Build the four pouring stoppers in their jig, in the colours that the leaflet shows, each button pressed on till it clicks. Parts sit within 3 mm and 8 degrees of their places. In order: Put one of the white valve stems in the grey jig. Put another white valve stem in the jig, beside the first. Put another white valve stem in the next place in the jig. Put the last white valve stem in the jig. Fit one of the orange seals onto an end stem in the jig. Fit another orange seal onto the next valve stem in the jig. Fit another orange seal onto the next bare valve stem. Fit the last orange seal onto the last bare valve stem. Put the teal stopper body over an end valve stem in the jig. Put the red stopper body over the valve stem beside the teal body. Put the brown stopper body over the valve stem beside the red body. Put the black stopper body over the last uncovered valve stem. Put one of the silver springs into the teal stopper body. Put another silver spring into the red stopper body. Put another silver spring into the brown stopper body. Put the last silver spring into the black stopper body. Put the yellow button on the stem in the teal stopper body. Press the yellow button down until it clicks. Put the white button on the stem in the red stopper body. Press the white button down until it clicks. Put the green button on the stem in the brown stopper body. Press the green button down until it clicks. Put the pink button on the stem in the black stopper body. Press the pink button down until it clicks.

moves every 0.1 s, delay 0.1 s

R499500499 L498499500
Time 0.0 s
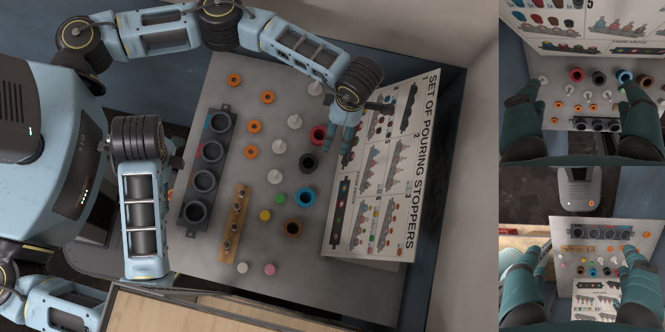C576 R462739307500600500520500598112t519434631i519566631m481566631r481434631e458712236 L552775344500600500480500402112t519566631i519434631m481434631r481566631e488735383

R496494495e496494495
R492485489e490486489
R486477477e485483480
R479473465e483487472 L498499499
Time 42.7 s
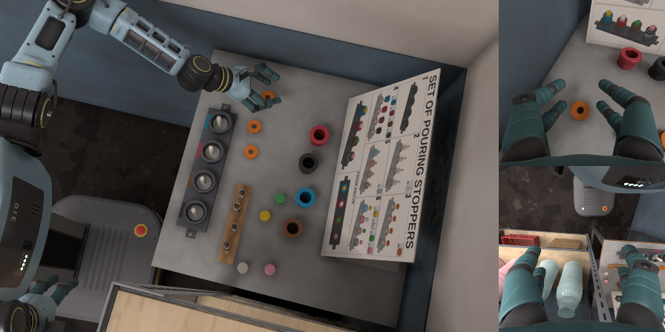C576 R416739241500600500517500599112t519434631i519566631m481566631r481434631e415717173 L516812378582558504505500400046t519531631i519469631m481469631r481531631e406752404

hold
hold
hold
hold
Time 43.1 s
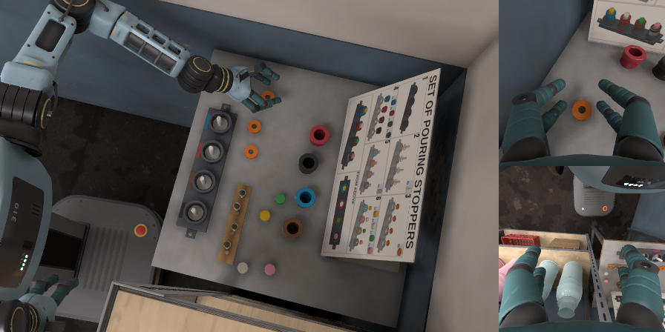C576 R417739241500600500517500599112t519434631i519566631m481566631r481434631e415718173 L516813378582557505506500400046t519531631i519469631m481469631r481531631e405754404

hold
hold
hold
L498498499
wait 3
L499507500e496515496
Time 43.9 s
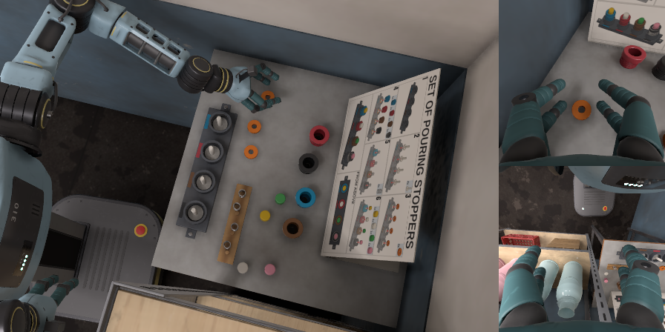C576 R416739241500600500517500599112t519434631i519566631m481566631r481434631e415718173 L516813378582557505506500400046t519531631i519469631m481469631r481531631e405754404

L498514499e492529492
L498517499e491533490
L498514499e493526491
Le496516494
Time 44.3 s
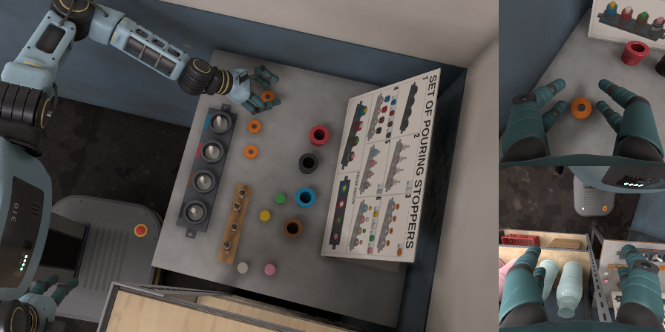C576 R417739241500600500517500599112t519434631i519566631m481566631r481434631e415717173 L516818378582558505506500400046t519531631i519469631m481469631r481531631e403763401

L499503500
hold
hold
hold
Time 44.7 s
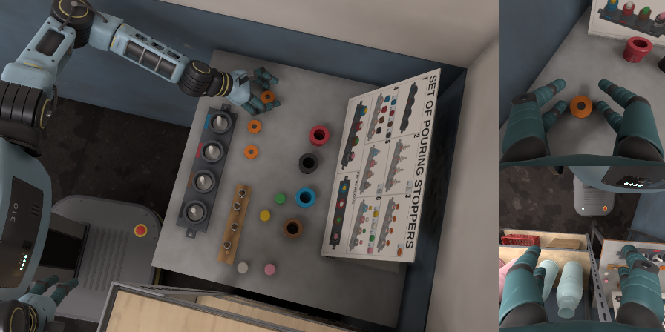C576 R416739241500600500517500599112t519434631i519566631m481566631r481434631e415718173 L516819378582557505506500400046t519531631i519469631m481469631r481531631e402765401

L499500500t500494500i500506500m500506500r500494500
Lt500488500i500512500m500512500r500488500
Lt500488500i500512500m500512500
L499500500t500497499i500504499m500504499r500495499
Lt500498499i500505498m500505498r500494498
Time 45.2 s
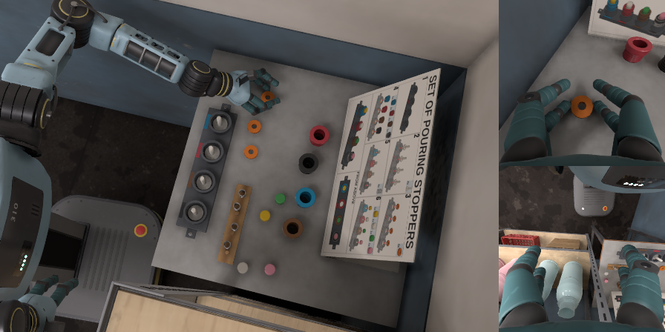C576 R416739241500600500517500599112t519434631i519566631m481566631r481434631e415718173 L516818378582557505506500400024t519520631i519479631m481476632r481525632e402765401

L499498500m500505498
L497491500500501500500t500497500i500505499m500507499r500492499
L494482498500503500500m500506499r500493499
L484474491500508500500t500498500i500502500e490473511
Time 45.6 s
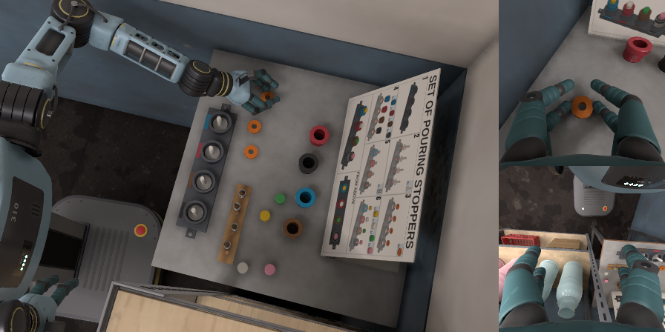C576 R417739241500600500517500599112t519434631i519566631m481566631r481434631e415718173 L516817378582557504505500400019t519519631i519483630m481477631r481524631e402762402

L473470482500513500500e477477510
L464469475500518500500e464488506
L459469472500520500500e456498501
L457470472500521499500e453503497
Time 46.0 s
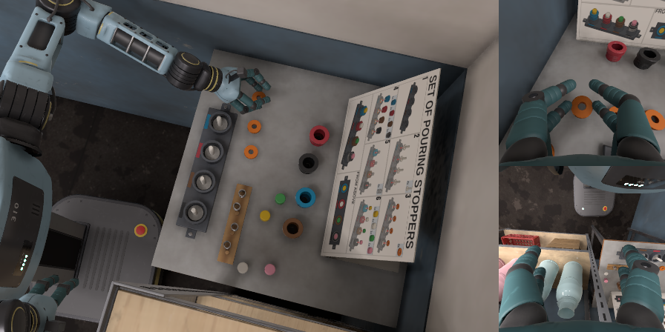C576 R416739241500600500517500599112t519434631i519566631m481566631r481434631e415718173 L507808372581558491489500401017t519517631i519484630m481477631r481524631e391757404

L456471472500521499500e454506493
L457477472500520499500e458506491
L460483473500518500500e463508489
L470494479500515500500e474509490
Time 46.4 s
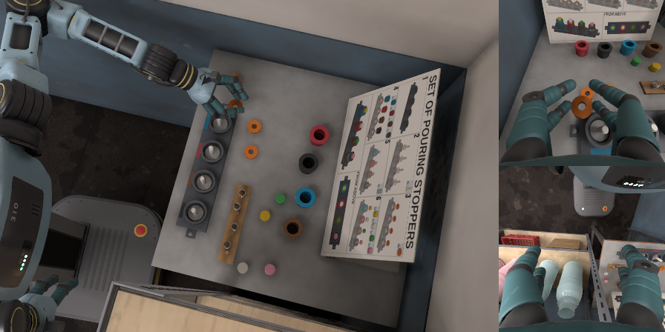C576 R416739241500600500517500599112t519434631i519566631m481566631r481434631e415718173 L492799362577557473467500406017t519517631i519484630m481477631r481524631e376759402

L480503486500511500500e485507493
L490508493e493507495
L496507497e496507496
L498504498e498506497
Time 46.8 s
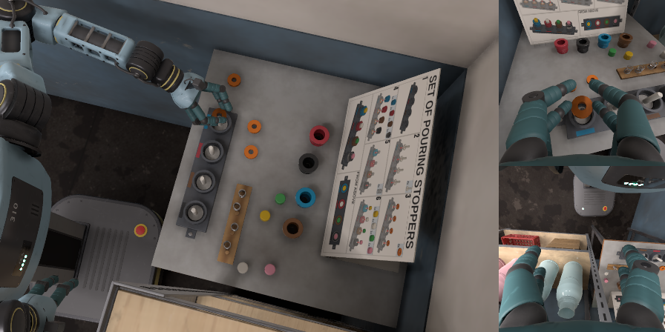C576 R417739241500600500517500599112t519434631i519566631m481566631r481434631e415718173 L485800358573558464456500410017t519517631i519484630m481477631r481524631e372762400

hold
L498500499
hold
hold
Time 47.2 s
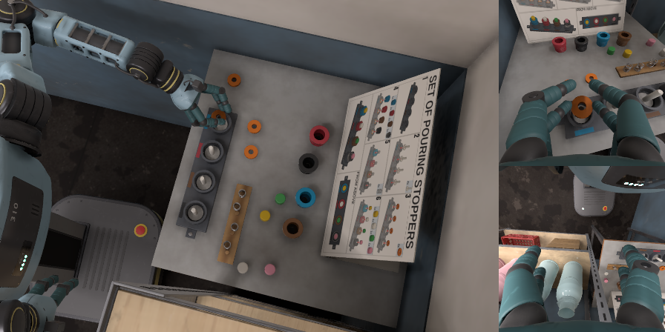C576 R416739241500600500517500599112t519434631i519566631m481566631r481434631e415718173 L485801358573558464455500410017t519517631i519484630m481477631r481524631e371763399

L499505500e499504498
L499510501e498508496
L499515501e498514493
L499517500e497518490
L498517499e497518490
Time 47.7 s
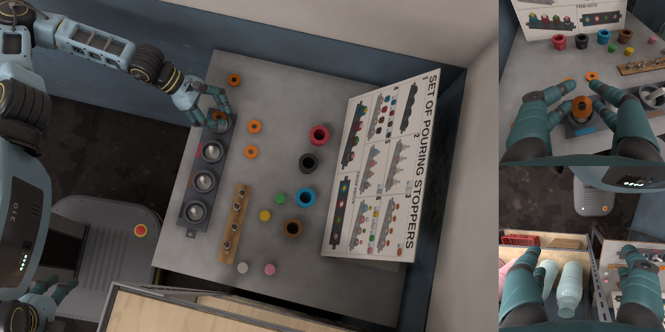C576 R416739241500600500517500599112t519434631i519566631m481566631r481434631e415718173 L485804358573558464456500410017t519517631i519484630m481477631r481524631e371765398

L498516499e498514491
Le499508495
L499504499
L499501500
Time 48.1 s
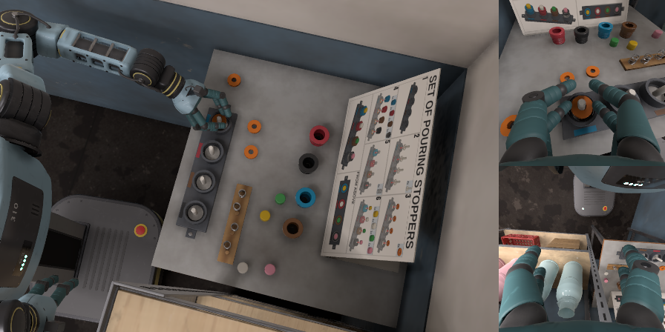C576 R416739241500600500517500599112t519434631i519566631m481566631r481434631e415718173 L485809358573557464455500410017t519517631i519484630m481477631r481524632e370770395

hold
hold
hold
Lt500504500i500496501m500503499r500497499
Lt500509500i500490501m500497500r500502499
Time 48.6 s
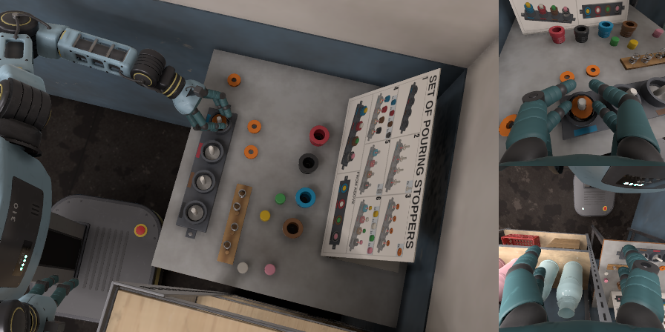C576 R416739241500600500517500599112t519434631i519566631m481566631r481434631e415718173 L485810358573558464455500410017t519517631i519484630m481477631r481524632e370770395

Lt500513500i500485501m500493500r500506499
Lm500492500r500507500
Lm500494500
Lm500497500r500503500
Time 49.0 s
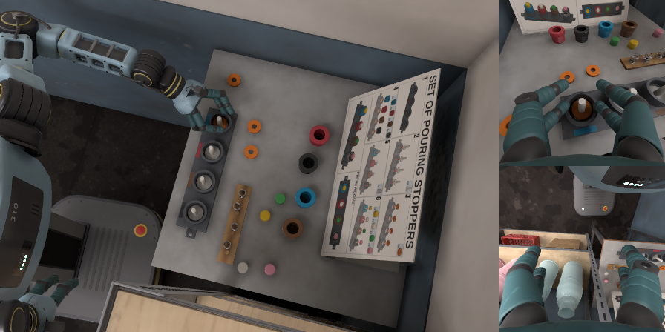C576 R416739241500600500517500599112t519434631i519566631m481566631r481434631e415718173 L485810358573558464455500410042t519530631i519471631m481471631r481530631e370770395

Lr500501500
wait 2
L499490500
L499480500
L500469503
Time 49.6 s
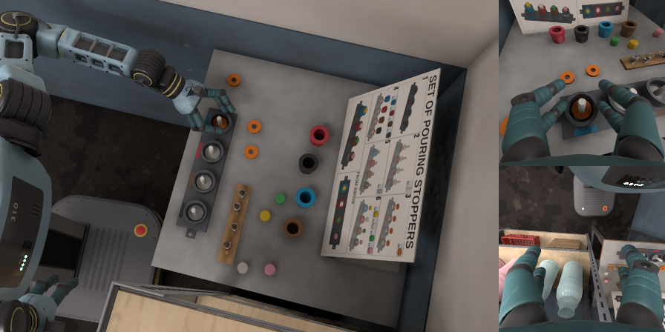C576 R417739241500600500517500599112t519434631i519566631m481566631r481434631e415718173 L485809358573558464455500410045t519531631i519469631m481469631r481531631e370770395

L502466509500498501500e502503499
L507476525501496502500e505508497
L511490541501495503500e508507499
L514508551501495503500
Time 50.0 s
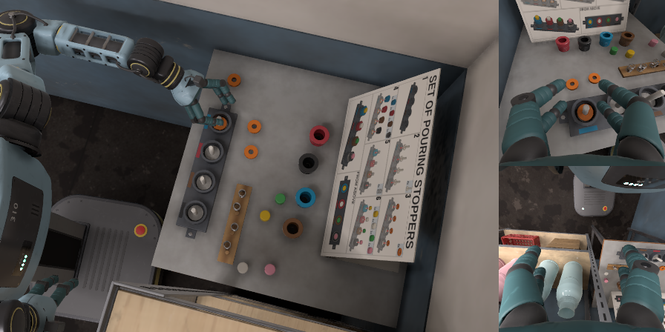C576 R416739241500600500517500599112t519434631i519566631m481566631r481434631e415718173 L486799361573559465457500410045t519531631i519469631m481469631r481531631e370771395

L514519554502494503500
L513526552502494503500
L512527547502494503500
L509525536502495502500
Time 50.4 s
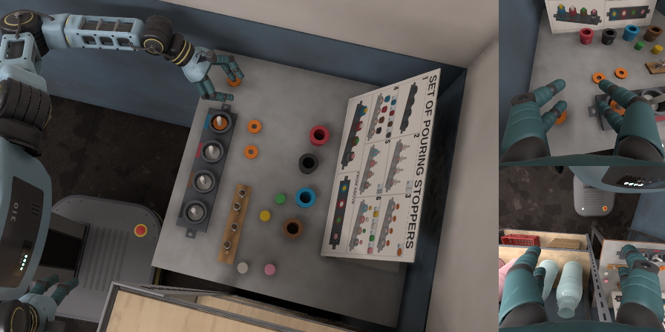C576 R417739241500600500517500599112t519434631i519566631m481566631r481434631e415718173 L492805381573562471463499407045t519531631i519469631m481469631r481531631e376771396

L505521523
L502515512501498501500
L500510504
L499505501
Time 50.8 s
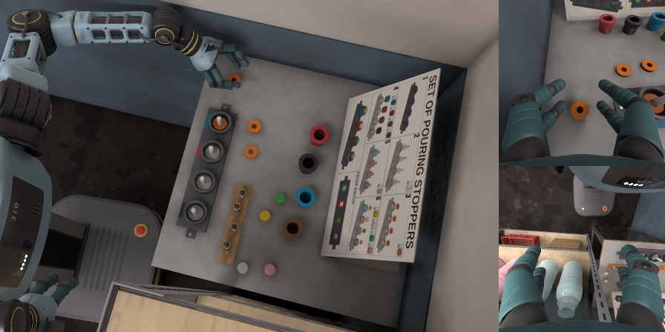C576 R417739241500600500517500599112t519434631i519566631m481566631r481434631e415718173 L494812390572564474467499406045t519531631i519469631m481469631r481531631e378772397

hold
hold
hold
hold
L499506499
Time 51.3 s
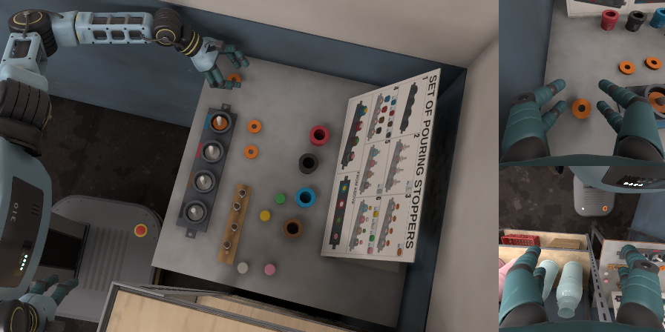C576 R417739241500600500517500599112t519434631i519566631m481566631r481434631e415718173 L494813390572564474467500406045t519531631i519469631m481469631r481531631e378772396

L499513499
L499516500
L498513500
L498508500
